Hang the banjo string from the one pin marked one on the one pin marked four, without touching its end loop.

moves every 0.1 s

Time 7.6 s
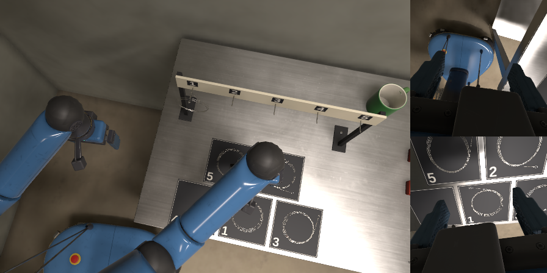C574 R523737286500600500599500486094e465702236 L422737312500600500599500487094e365697259

hold
B498499494
B494498480
B488497463
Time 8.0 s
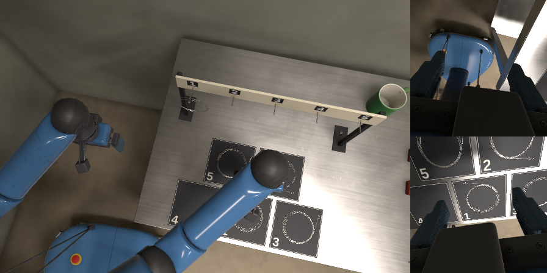C574 R526737279500600499598500482094e467702233 L426737309500600499598500482094e367697258

B483495450
B481494443
B481494442
B483496449
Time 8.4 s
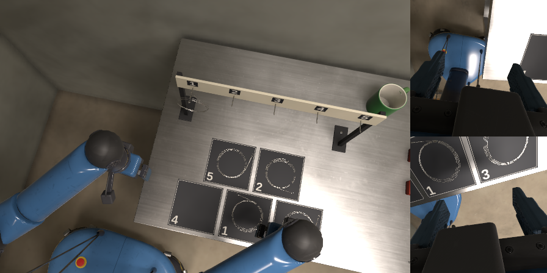C574 R539737244500600500594500466094e471702211 L445737290500600500594500466094e377697252

B488497463
B494499482
R498499504 L498501504
hold
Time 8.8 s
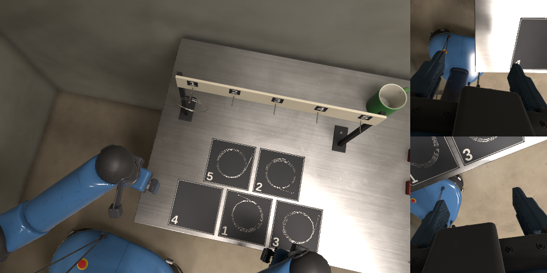C574 R540737235500600500592500461094e472702201 L449737286500600500592500461094e381697249

hold
hold
hold
hold
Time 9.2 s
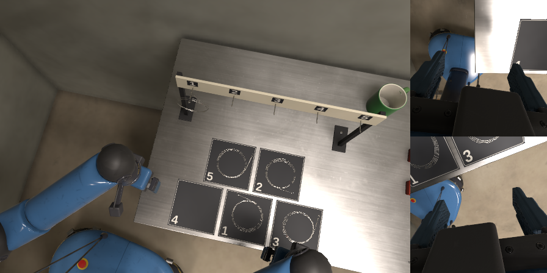C574 R541737235500600500592500461094e472702202 L449737286500600500592500461094e381697249

hold
hold
hold
R497499505502499498500 L500498502501501499500
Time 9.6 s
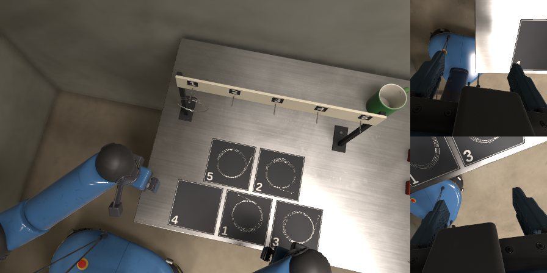C574 R540737235500600500592500462094e472702202 L449737286500600500592500461094e381697249

R493498511504498496494 L501495504503503497500
R487496520506495493500 L500491507505506495500
R482494528509493490489 L500488510507508493500
R479494534511493488500 L500486513508509492500
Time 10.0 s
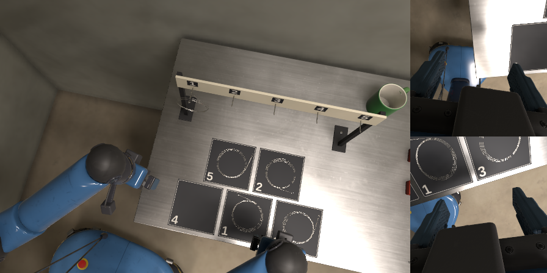C574 R535735245512599511595492469089e465704200 L450733290509599508588496452094e378699248

R478494536512493488484 L501485514509509491500
R479493536512492488500 L501485514509510491500
R479493536512492488495 L502485513509510491500
R479493536512492488500 L502485513509509491500
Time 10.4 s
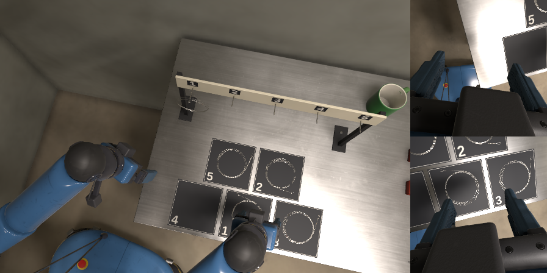C574 R525732262528591530595478477073e453707196 L451726296525595518579491439094e373701247

R478493535512492488495 L502485513508509491500
R478492535512492488500 L502485512508510492500
R477492536512492488495 L502484513509510492500
R477492536512492488500 L501484513509509491500
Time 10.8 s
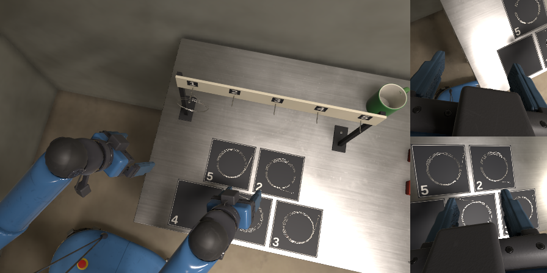C574 R516729278540578549592464484063e446708191 L452719301540588525567490427094e369702246

R478492536512492488495 L501485512509509491500
R478492536512493488500 L502484512509510491500
R477492535512492488495 L502484512509510491500
R477492535512492487500 L501484512509509491500
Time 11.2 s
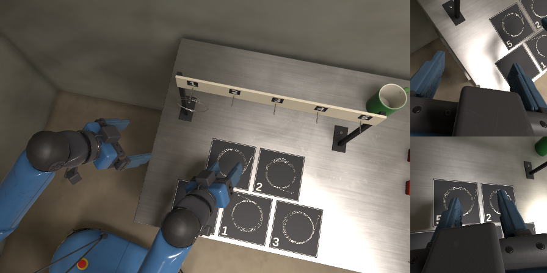C574 R506725294546560566585449486053e443708187 L452712307556578528554492416094e365704246

R477491535512492487495 L501484512508509491500
R476491536512492488500 L501484511508510491500
R476491535512492488496 L501484511509510491500
R477491534511492488500 L501484511509509492500
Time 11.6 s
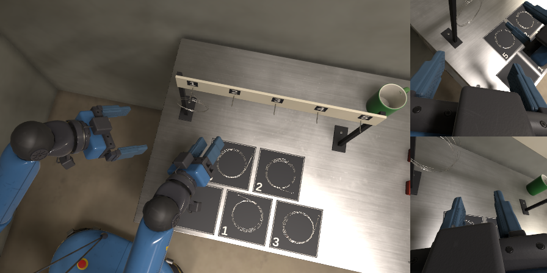C574 R496721310547538580576436486044e443708187 L453705312570565528540496408094e361705246

R479492531510493489500 L501485510508508492500
R484494523508495492500 L501489507505506494500
R489496514505496495500 L501494505503504496500
R494498507 L501496502
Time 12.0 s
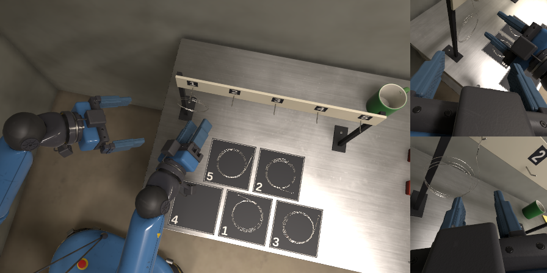C574 R490719319544525586569429485044e444708191 L453701315578557526532500405094e360705247

R499499501501500499497
R500499499501500500497
hold
hold
hold
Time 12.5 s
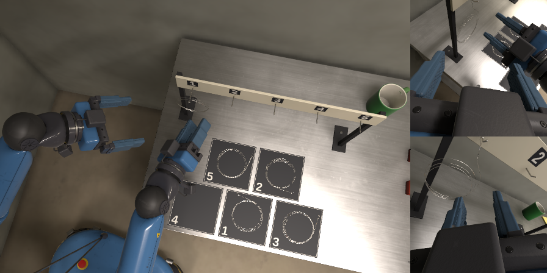C574 R490718319544524586569430484041e444708191 L454701315578557526532500405094e360705247

R500500504
R500499509
R500498516500501500500
R499497522
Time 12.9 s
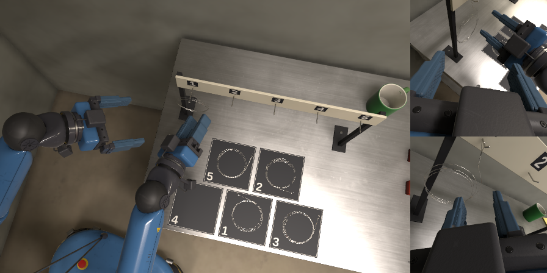C574 R490718323545524586569430483041e445708195 L454701315578557526532500405094e360705247

R500498523
R503500520
R505502516500501500500
R506502512
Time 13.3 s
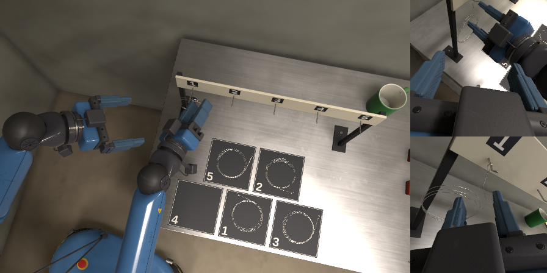C574 R492718332546524586569429483041e447706204 L453701315578557526532500405094e360705247

R504502508
R503501504499500500489
R504498502
R505495500500500500479
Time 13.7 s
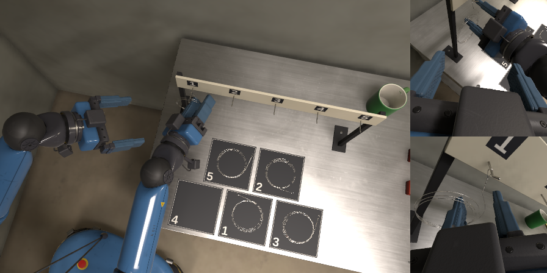C574 R493719334546524585569429483041e448706207 L454701315578557526532500405094e360705247

R506494498
R507494498500500500484
R507493498
R506494498
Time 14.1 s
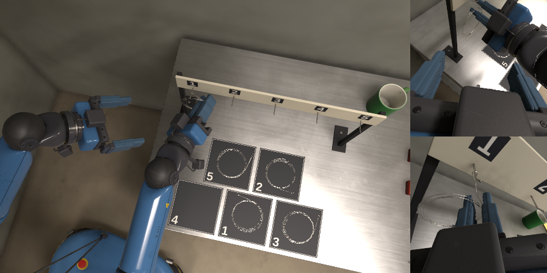C574 R496716334546524585569429483014e448706207 L454701315578557526532500405094e360705247

R504497499
hold
hold
R499499500500500500486
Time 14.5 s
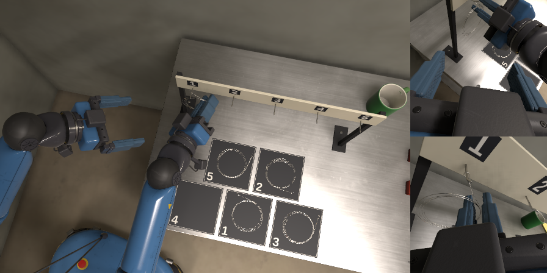C574 R497715334546524585569429483014e448706207 L454701315578557526532500405094e360705247

hold
hold
R500500500
hold
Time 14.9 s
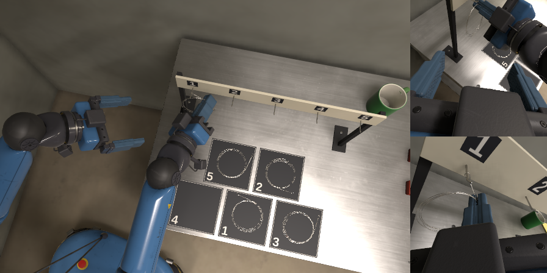C574 R497715334546524585569429483000e448706207 L454701315578557526532500405094e360705247

hold
hold
R500498500
R499496500
